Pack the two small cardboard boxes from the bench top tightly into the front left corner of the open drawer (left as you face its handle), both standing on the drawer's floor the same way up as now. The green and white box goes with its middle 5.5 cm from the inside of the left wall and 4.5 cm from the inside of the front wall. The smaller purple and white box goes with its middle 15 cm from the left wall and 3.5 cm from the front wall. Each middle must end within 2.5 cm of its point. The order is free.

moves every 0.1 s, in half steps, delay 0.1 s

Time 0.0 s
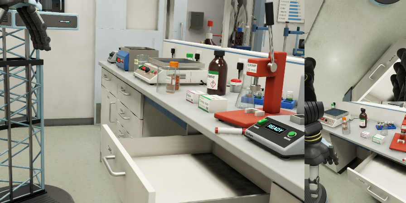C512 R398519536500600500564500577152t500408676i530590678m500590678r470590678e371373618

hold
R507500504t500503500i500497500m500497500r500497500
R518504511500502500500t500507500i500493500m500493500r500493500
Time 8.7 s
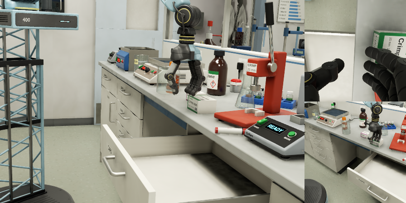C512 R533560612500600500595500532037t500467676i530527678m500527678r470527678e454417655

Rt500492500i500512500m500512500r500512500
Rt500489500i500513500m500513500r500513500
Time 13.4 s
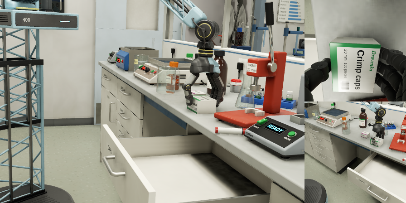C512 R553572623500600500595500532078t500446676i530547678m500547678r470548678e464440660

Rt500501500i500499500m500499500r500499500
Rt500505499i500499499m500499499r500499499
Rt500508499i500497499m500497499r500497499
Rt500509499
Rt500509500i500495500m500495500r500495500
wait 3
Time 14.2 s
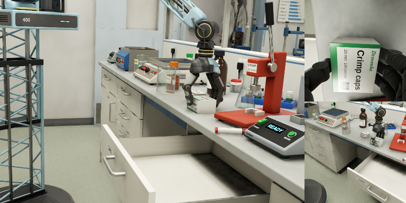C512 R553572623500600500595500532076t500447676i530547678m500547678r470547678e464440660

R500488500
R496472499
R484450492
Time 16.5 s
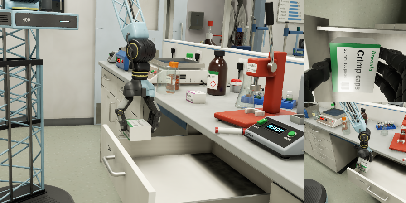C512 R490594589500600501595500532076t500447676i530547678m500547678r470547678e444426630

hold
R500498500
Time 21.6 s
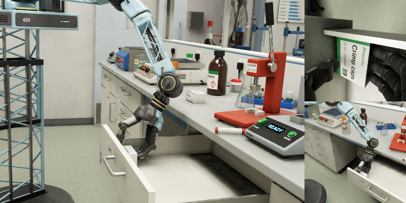C512 R483613588447583482579556527061t500457675i530542678m500542678r470541678e465470656

R502488499t500493500i500505500m500506500r500506500
R506474501t500491500i500508500m500509500r500509500
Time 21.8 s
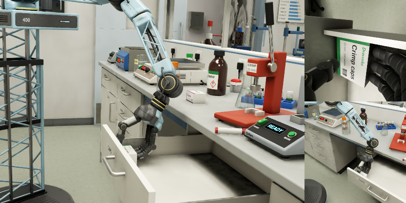C512 R483613588447583482579556527064t500456676i530543678m500543678r470542678e465470656

R512452503t500489500i500511500m500511500r500511500
R517430504t500490500i500510500m500509500r500510500
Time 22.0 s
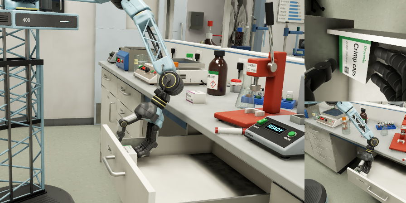C512 R484610588447583482579556527074t500451676i530547678m500548678r470548678e465468656

R524408504501500494500m500506500
R525398506505500487500
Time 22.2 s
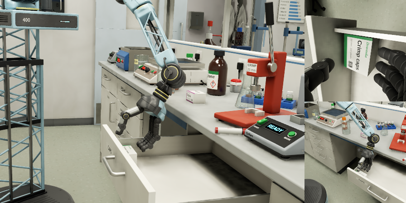C512 R486602588448583482579555527085t500445676i530553678m500553678r470554678e465462657

R525392508506500483500e487382503
R526394511506500483500e482388506
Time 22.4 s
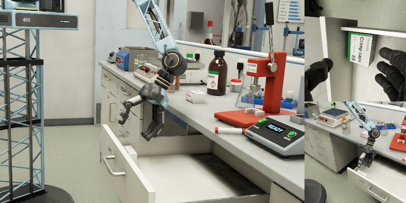C512 R489591589453587483582550528089t500443676i530555678m500555678r470555678e465451658

R534398519506500483500e479396509
R540402529508502484500e477406509
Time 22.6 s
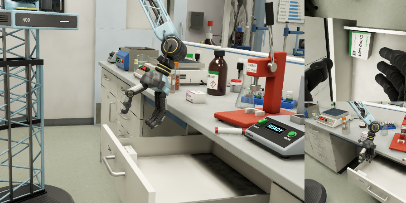C512 R492580590459590485585544529089t500443676i530555678m500555678r470555678e463439659

R547412543506502483500
R552426554506500485500
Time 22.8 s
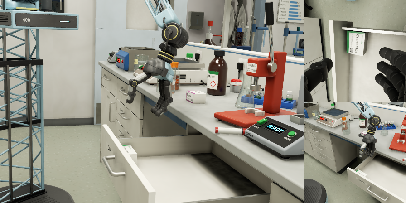C512 R497570594464593487588538530089t500443676i530555678m500555678r470555678e461429660

R559442569506500485500
R561456575506500483500
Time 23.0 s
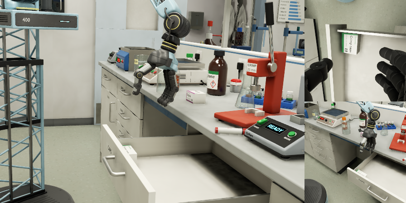C512 R503563600470595489590532531089t500443676i530555678m500555678r470555678e459421662

R562472582508500484500
R561484586508500484500
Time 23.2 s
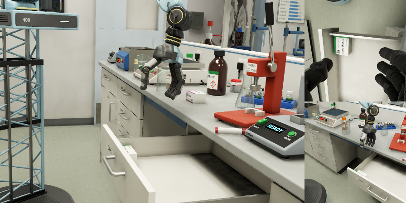C512 R509559608476597491591526531089t500443676i530555678m500555678r470555678e457416665

R562496588506500483500
R562502588507500481500
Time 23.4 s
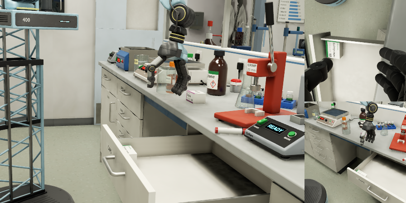C512 R516558617481598493593520532089t500443676i530555678m500555678r470555678e457413668

R560506589507500481500e503490530
R560506587506500483500e505494530
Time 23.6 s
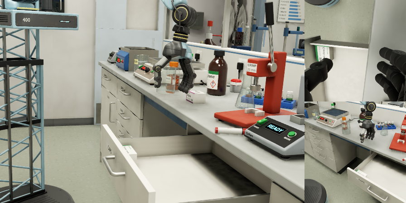C512 R522559626488599495594513532089t500443676i530555678m500555678r470555678e457411671

R560504589506500483500e505496530
R560504589506500483500
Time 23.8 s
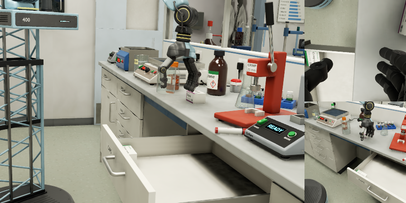C512 R529559636493600497594507532089t500443676i530555678m500555678r470555678e458411674

R560504589505500489500
R562504588
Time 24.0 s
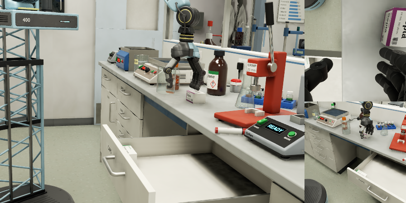C512 R535560645499600499595501533089t500443676i530555678m500555678r470555678e458411677

R559506583
R551508575
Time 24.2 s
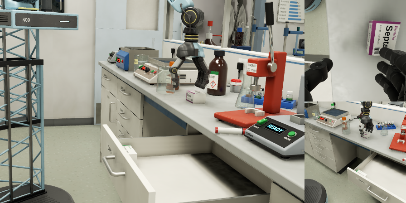C512 R542560654499600500595501532089t500443676i530555678m500555678r470555678e460413682

R543504560500500498500
R533502548
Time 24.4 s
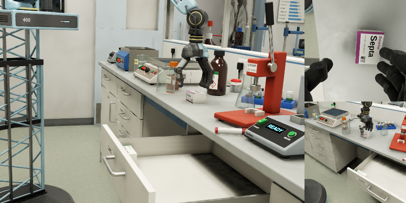C512 R547561661499600500595501532089t500443676i530555678m500555678r470555678e462416686

R525500533
R513502522
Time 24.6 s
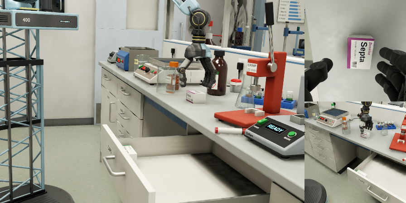C512 R550561666500600500595500532089t500443676i530555678m500555678r470555678e463419689

R506500510
hold
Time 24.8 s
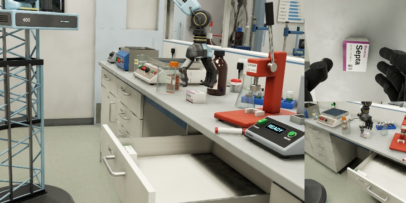C512 R552561668500600500595500532089t500443676i530555678m500555678r470555678e464420690

hold
R498500500
R498502500t500502500i500498500m500498500r500498500
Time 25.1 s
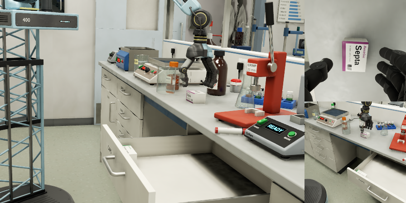C512 R552561668500600500595500532089t500443676i530555678m500555678r470555678e464420691

R498510500t500506500i500495500m500495500r500495500
R499522498
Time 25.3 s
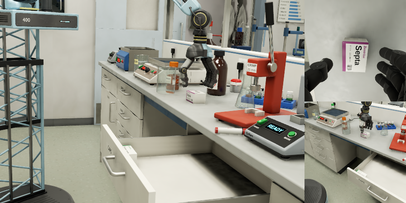C512 R552561668500600500595500532088t500443676i530555678m500555678r470555678e464420690

R500538498t500505500i500495500m500495500r500495500
R500548498t500505500i500495500m500495500r500495500e514536501
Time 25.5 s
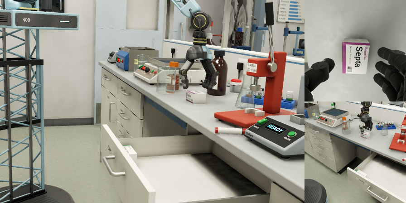C512 R552564668500600500595500532081t500447676i530551678m500551678r470552678e464421690

R500548500t500505500i500495500m500495500r500495500e511534505
R500540500t500505500i500495500m500495500r500495500
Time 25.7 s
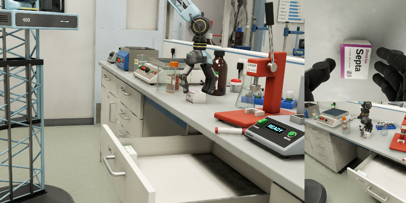C512 R552570668500600500595500532076t500449676i530549678m500549678r470549678e466425690

R498526500t500505500i500495500m500495500r500495500
R499516498t500505500i500495500m500495500r500495500
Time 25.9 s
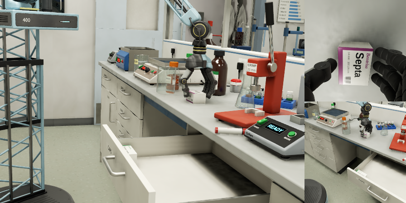C512 R552574668500600500595500532071t500452676i530546678m500546678r470546678e467428690

R500506500t500505500i500495500m500495500r500495500
R500502500t500505500i500495500m500495500r500495500
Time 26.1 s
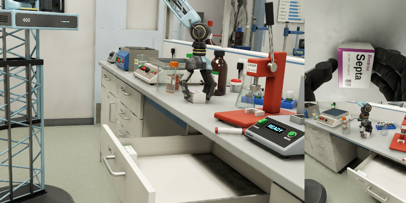C512 R552575668500600500595500532065t500454676i530543678m500543678r470543678e467429690

Rt500505500i500495500m500495500r500495500
Rt500505500i500495500m500495500r500495500
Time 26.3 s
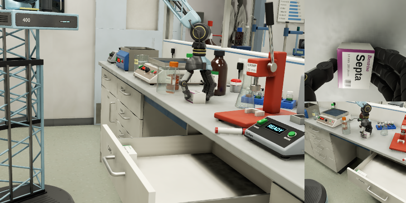C512 R552575668500600500595500532060t500457676i530540678m500540678r470541678e467430690

Rt500500501i500495500m500495500r500495500
Rt500502500i500499500m500499500r500499500
Rt500505499i500499499m500499499
